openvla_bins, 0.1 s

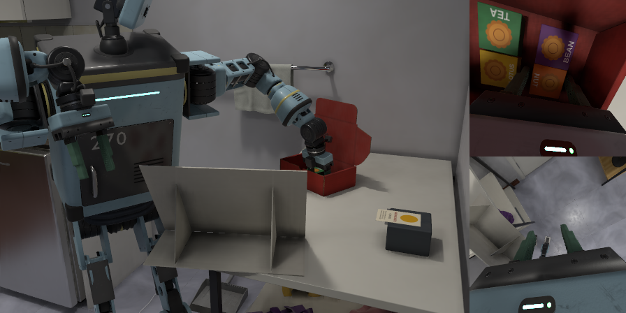R -277 25 883, 27 96 9, -65 25 -72, 51. L 317 89 1630, 20 87 44, 56 27 -78, 70. Base. Camera 641, -3 -95 -32

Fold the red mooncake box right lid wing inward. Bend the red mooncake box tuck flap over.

128 128 128 128 128 128 118 127 112 122 128 128 128 163 128 128 128
